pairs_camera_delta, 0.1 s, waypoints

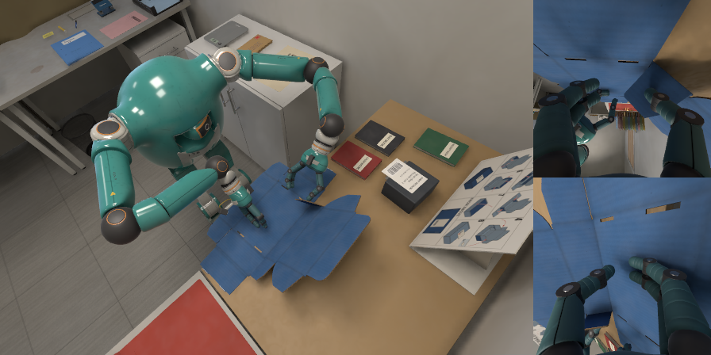R -18 149 930, 56 76 32, -43 -7 90, 19, tips 0 -19 145, 12 17 147, -12 18 147. L 112 43 942, -37 86 36, 73 51 -46, 63, tips 0 41 146, 12 -39 147, -12 -39 147. Base. Camera 1678, -14 -54 -83

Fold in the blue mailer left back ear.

R: position x=+0 y=+4 z=+3 rotation rx=+0.1 ry=-0.2 rz=+0.2 grip=+6 thumb thumb_x=+0 thumb_y=+0 thumb_z=+0 index index_x=+0 index_y=+7 index_z=+2 middle middle_x=+0 middle_y=+4 middle_z=+1 | L: position x=-18 y=+42 z=-6 rotation rx=+0.0 ry=+0.0 rz=+0.1 grip=-1 thumb thumb_x=+0 thumb_y=-1 thumb_z=+0 index index_x=+0 index_y=+0 index_z=+0 middle middle_x=+0 middle_y=+0 middle_z=+0 | base forward=+0 left=+0 turn_left=+0.0
